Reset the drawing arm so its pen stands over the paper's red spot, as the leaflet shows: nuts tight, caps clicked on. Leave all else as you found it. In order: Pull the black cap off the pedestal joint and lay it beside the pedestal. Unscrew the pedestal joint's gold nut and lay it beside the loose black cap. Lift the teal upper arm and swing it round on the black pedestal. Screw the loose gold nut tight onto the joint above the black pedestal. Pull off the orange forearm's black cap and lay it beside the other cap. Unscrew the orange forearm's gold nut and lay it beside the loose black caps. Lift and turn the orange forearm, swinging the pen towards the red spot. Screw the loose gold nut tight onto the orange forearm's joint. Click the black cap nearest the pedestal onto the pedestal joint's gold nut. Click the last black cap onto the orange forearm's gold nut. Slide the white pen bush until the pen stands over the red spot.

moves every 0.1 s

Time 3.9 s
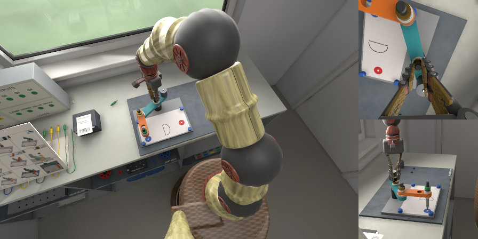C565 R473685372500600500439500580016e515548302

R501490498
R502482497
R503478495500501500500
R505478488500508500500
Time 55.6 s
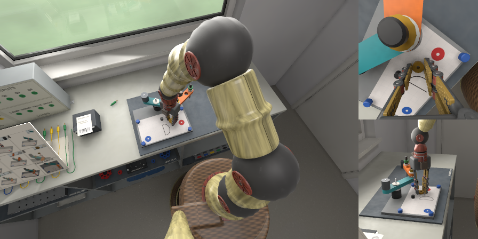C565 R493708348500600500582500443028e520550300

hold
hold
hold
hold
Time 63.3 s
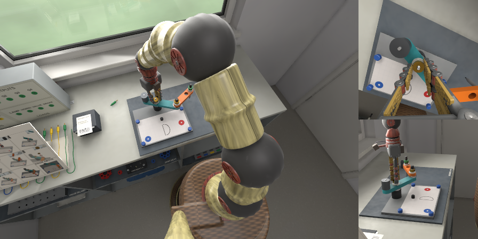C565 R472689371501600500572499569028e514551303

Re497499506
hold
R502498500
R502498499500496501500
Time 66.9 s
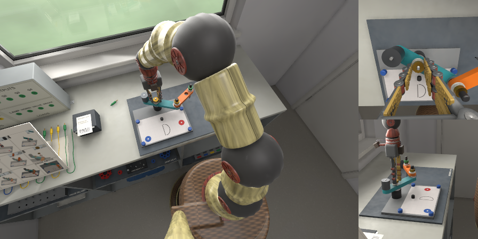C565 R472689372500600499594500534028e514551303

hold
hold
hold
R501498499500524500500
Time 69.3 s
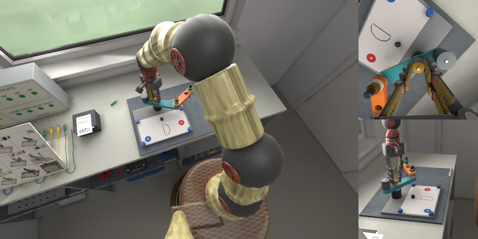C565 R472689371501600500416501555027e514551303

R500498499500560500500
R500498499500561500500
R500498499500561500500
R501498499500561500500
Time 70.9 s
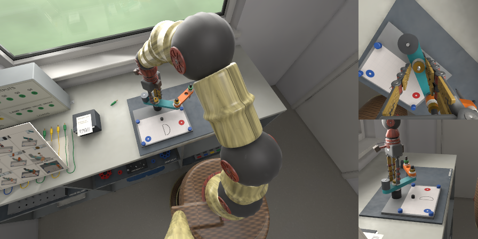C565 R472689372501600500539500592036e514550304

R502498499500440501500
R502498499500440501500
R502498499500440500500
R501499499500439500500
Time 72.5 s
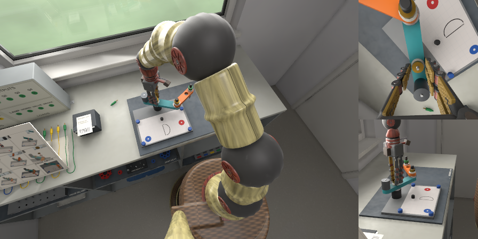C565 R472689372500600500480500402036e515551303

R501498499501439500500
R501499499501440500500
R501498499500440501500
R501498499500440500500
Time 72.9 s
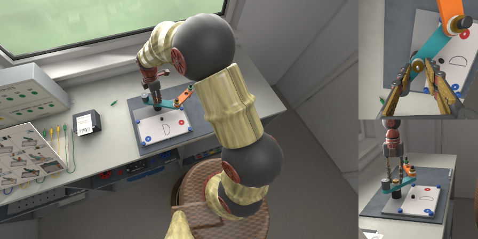C565 R472689372500600500559500419036e514551303

R501498499500439500500
R501498499500439500500
R501498499500440501483
R502498499500440501500
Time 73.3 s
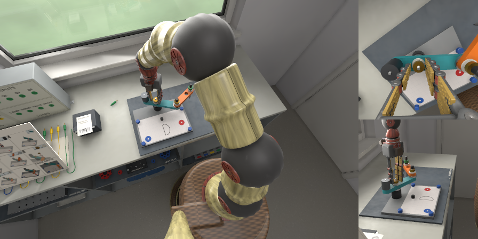C565 R472689372500600500598500480036e514551303

R502499499500444501500
R501498499500463500500
R501498499500484500500
hold
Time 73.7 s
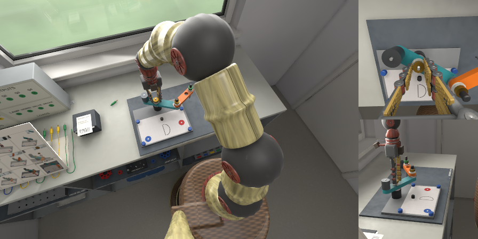C565 R472689372500600499594500533028e514551303

hold
hold
hold
R501498499500523500500
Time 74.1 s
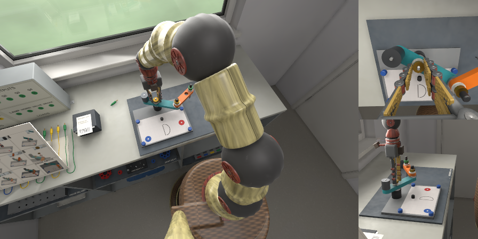C565 R472689372500600499595500532027e515551303

R501498499500547500490
R501498499500560500500
R501498499500560500500
R501498498500560500500
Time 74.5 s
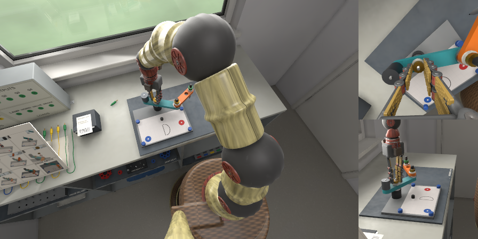C565 R472689372500600500589500454027e515551303

R501498498500560499500
R501498498500561499500
R501498498500561500500
R501498498499561500500
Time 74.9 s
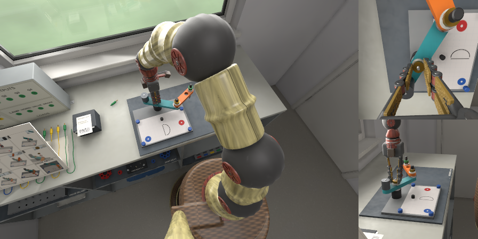C565 R472689372500600500525500403027e515551303

R501498498499560500500
R501498498500560500500
R501498498500560500500
R501498498500561500500
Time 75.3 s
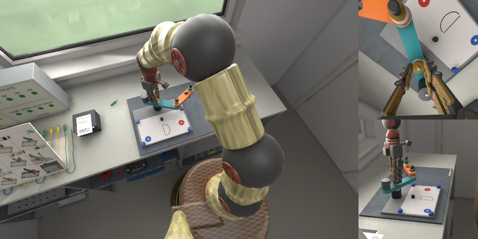C565 R472689372500600500445500416027e514551303

R501498498500561500500
R501498498500561500500
R500498498500560500500
R500498498500560500500
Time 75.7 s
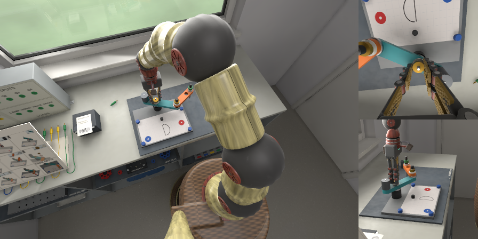C565 R472689372500600500401500484027e514551303

R500498498500560500500
R500498498500561500500
R500498498500561500500
R500498498500561500500
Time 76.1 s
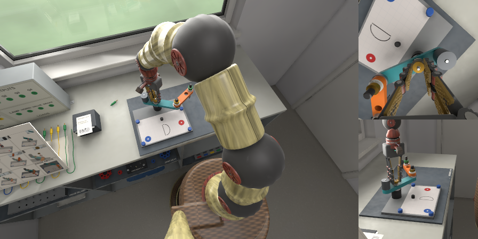C565 R472689372500600500416500555027e514551303

R500498498500560500500
R500498499500560500500
R500498499500560500500
R500498499500561500500
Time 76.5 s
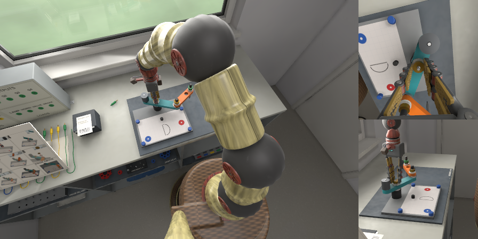C565 R472689372500600500494500600027e514551303

R500498499500561500500
R500498499500561500500
R500498499500557500514
R501498499500537500509
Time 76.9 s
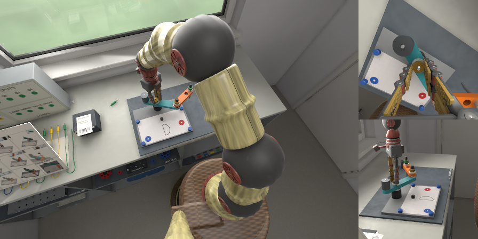C565 R472689372500600500562500579027e514551303

R501498499500516500500
hold
hold
hold
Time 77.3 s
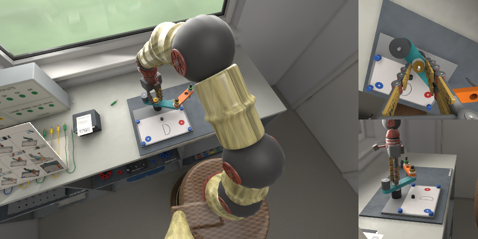C565 R472689372500600500572500569036e514551303

R501498499500496500500
R501498499500476500500
R501498499500455500500
R501498499500442501500
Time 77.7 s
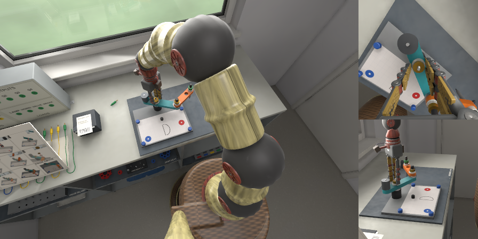C565 R472689371501600500539500592036e514551303

R501498499500440501500
R501498499500440500500
R501499499500440500500
R501499499500439500500
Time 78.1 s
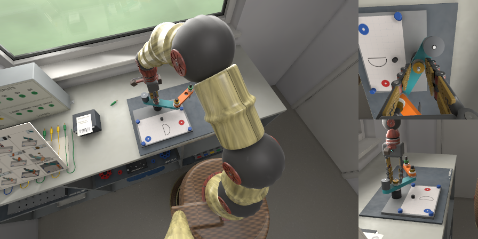C565 R472689372500600500458500591036e514551303

R502498500500439501500
R502498499500440501500
R501498499500440500500
R501498499500440500500
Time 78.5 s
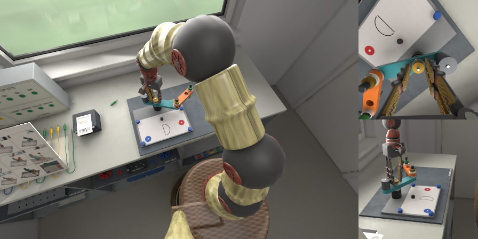C565 R472689372500600500408500540036e514551303

R501498499500439500500
R501498499500439500500
R501498499500439500500
R501498499500440501500
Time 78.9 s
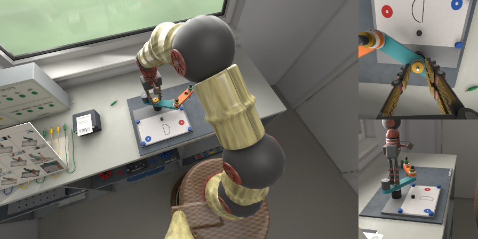C565 R472689372500600500414500449036e514551303

R501499499500440501500
R501499499500440501500
R501498499501440500500
R501498499501440500500
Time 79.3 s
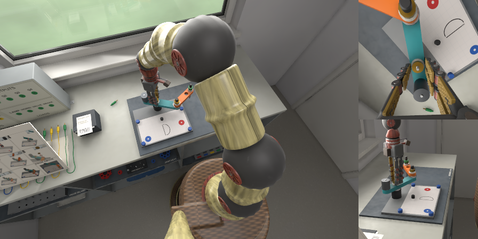C565 R472689372500600500480500402036e515551303

R501498499500439500500
R502499499500439500500
R502498500500440501500
R501498499500440501500
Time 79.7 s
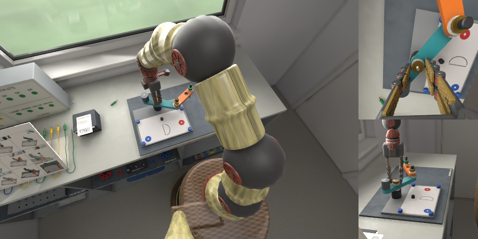C565 R472689372500600499559500419036e515551303

R501498499500440500500
R501498499501439500500
R501498499501440500483
R501498499500440501500
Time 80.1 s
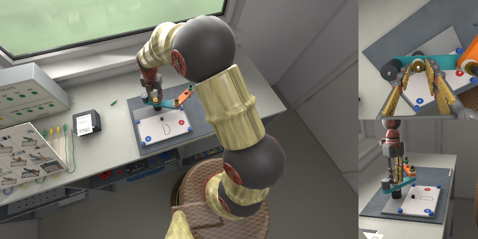C565 R472689372500600500599500490036e515551303

R501499499500443500500
R501498499500463500500
R501498499500484500500
hold
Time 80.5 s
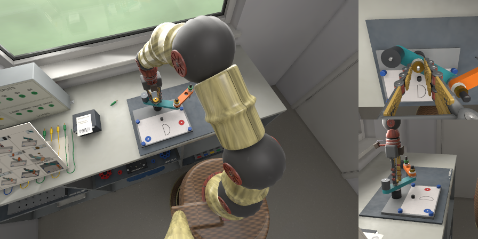C565 R472689372501600500594500533028e514551303

hold
hold
hold
hold
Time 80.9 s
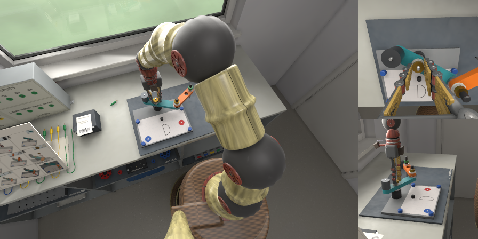C565 R472689372501600500594500533027e514552303

R501498499500524500500
R501498499500547500500
R501498499500560500500
R501498499500560500500
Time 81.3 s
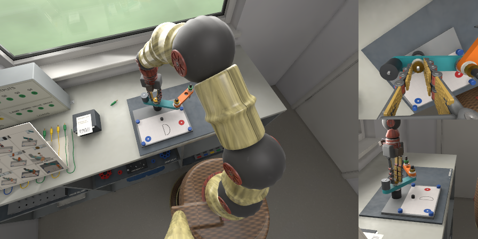C565 R472689372500600500599500483027e515552303

R501498499500560500500
R501498499500560500500
R501498499500560500500
R501498499500561500500
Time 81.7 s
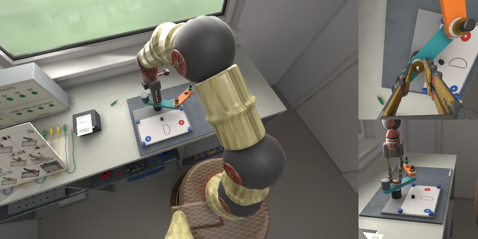C565 R472689372500600500554500416027e515551303

R501498498500561500500
R501498498500560500500
R501498498500560500500
R501498498500561500500
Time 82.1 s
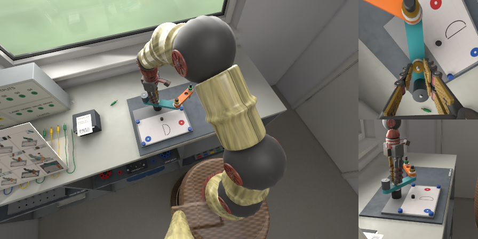C565 R472689372500600500474500403027e515551303

R501498498499561500500
R501498498499560500500
R501498498499560500500
R501498498499561500500
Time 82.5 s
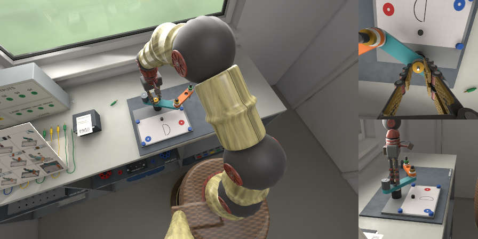C565 R472689372500600500407500464027e515551303

R501498498500561500500
R501498498500560500500
R501498498500560500500
R501498498500561500500
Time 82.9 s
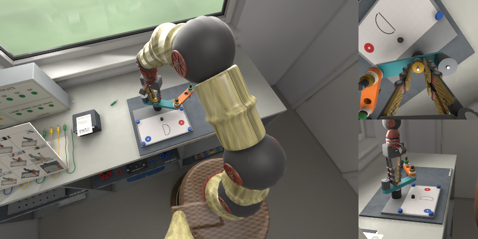C565 R472689372500600501411500545027e515551303

R501498498500561500500
R501498498500561500500
R501498498500560500500
R501498498500560500500
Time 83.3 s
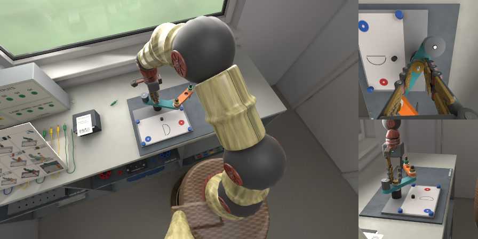C565 R472689371501600500474500597027e514551303

R500498498500560500500
R500498498500561500500
R500498498500561500500
R500498498500557500515
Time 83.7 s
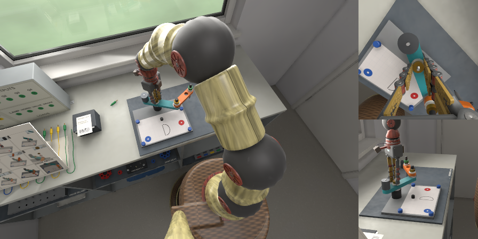C565 R472690371501600500554500584027e514552303

R501498499500537500509
R501498499500516501500
hold
Re494498509
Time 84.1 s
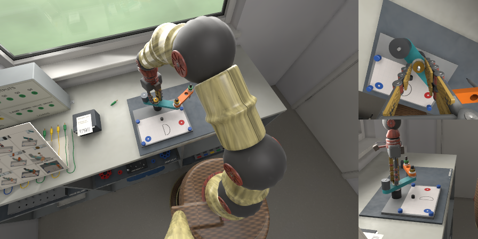C565 R472689372500600500572500569036e515552303

R501498499
R501499499500496500500
R501498499500477500500
R501498499500455500500
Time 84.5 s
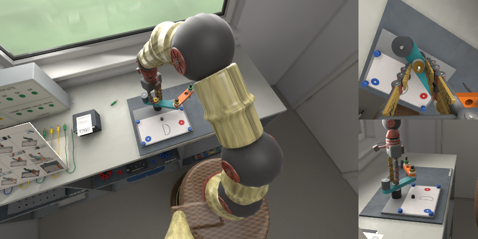C565 R472689372500600500557500582036e514551303

R501498499500442500500
R501499499500440500500
R501498499500440500500
R502498499500439500500
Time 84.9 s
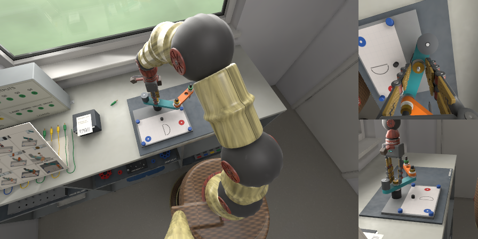C565 R472689372501600500478500598036e514551304

R502498499500439501500
R501498499500440501500
R501498499500440500500
R501498499500439500500
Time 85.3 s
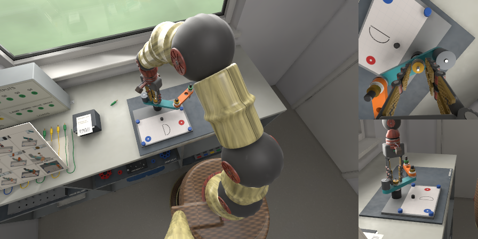C565 R472689372500600500418500558036e514551303

R501499499500439500500
R501498499500440501500
R501498499500440500500
R502498499500440500500
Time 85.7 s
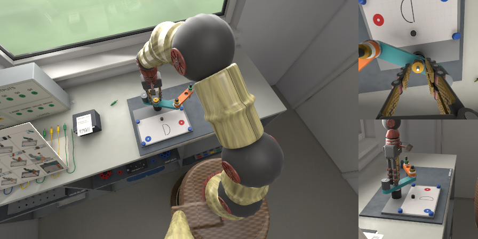C565 R472689372500600500402500478036e514551303

R501499499500440500500
R501498499500440501500
R501498499500439501500
R502498499501439501500
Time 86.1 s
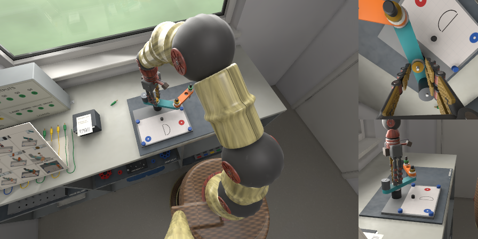C565 R472689372500600500451499413036e514551304

R501498499501440500500
R501498499501440500500
R501498499500440500500
R501499499500439500500
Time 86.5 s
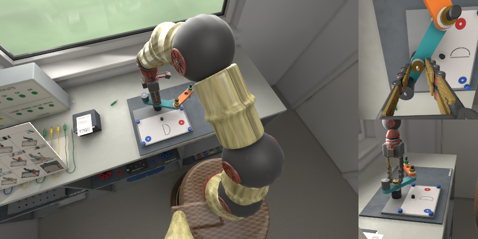C565 R472689372500600500541500409036e514551303

R501498499500439500500
R501498499500440500500
R501498499500440501500
R501498499500440501483
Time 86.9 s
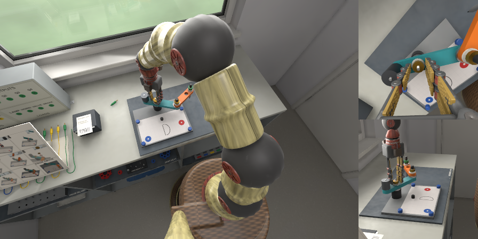C565 R472689372500600500595500470036e514551304

R501498499500440501500
R501498499500443500500
R501498499501462500500
Re495499507
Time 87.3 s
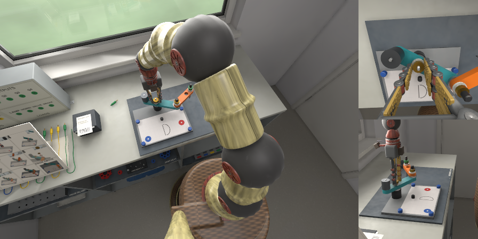C565 R472689372500600500594500533028e514551303

R501498499
hold
hold
hold
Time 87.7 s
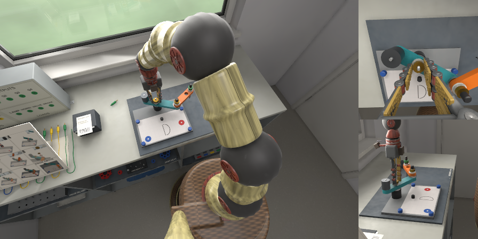C565 R472689372500600500594500533027e514551304

hold
R501498499500523500500
R501498499500546500500
R501498499500559500500
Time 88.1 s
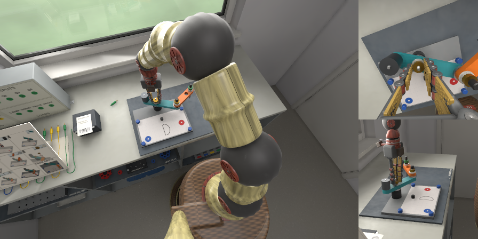C565 R472690372500600500600500494027e514551304

R501498499500560500500
R501498499500561500500
R502498498500561500500
R502498498500560500500
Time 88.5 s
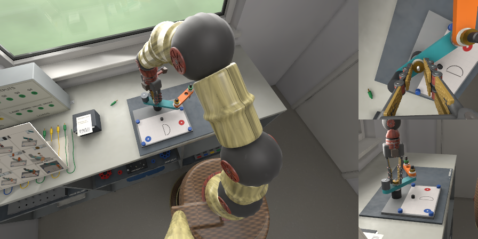C565 R472690372500600500562500422027e514551303

R501498498500560500500
R501498498500561500500
R501498498500561500500
R501498498500560500500
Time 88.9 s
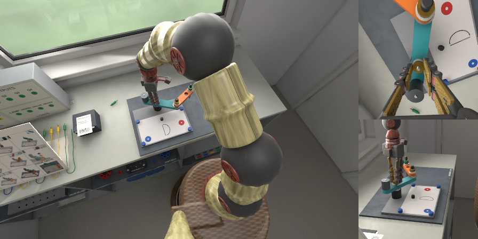C565 R472690372500600500484500401027e514551303

R501498498500560500500
R501498498500561500500
R501498498500561500500
R501498498500561500500
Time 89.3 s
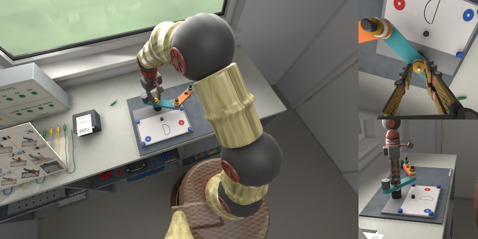C565 R472690372500600500416500446027e514551303

R500498498500561500500
R500498498500561500500
R500498498500561500500
R500498498500561500500
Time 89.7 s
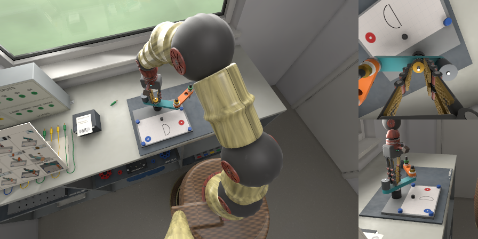C565 R472690372500600500403500526027e514551303

R500498498500561500500
R500498499500561500500
R500498499500561501500
R501498500500561501500
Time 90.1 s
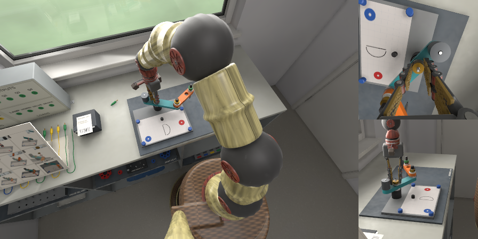C565 R472690372501600500445501583027e514551304

R502498499501561500500
R502498499500562499490
R503498499500562499500
R503498498500562500500
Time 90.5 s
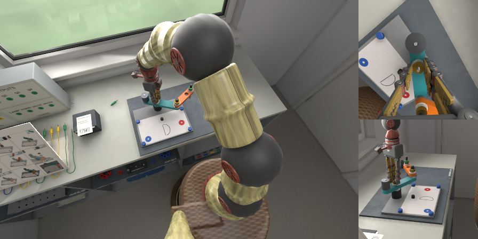C565 R472690372500600500534500594027e514551303

R503498498500558500500
R503498497500540499500
R501499498500518499490
hold
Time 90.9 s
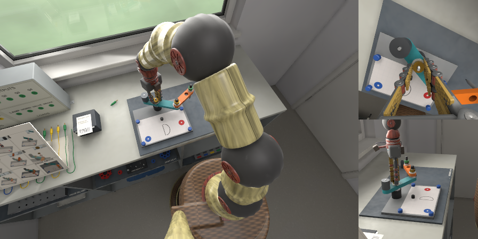C565 R472690372500600500571500570027e514551304

hold
Re497499506
hold
hold
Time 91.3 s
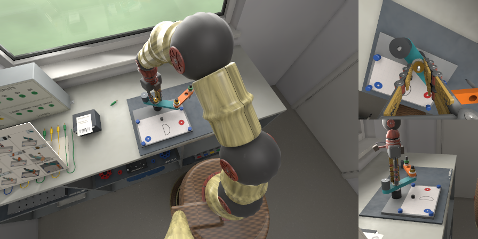C565 R472690372501600500571500570027e514551304

hold
R501499499500501500514
R501499499500501500510
hold
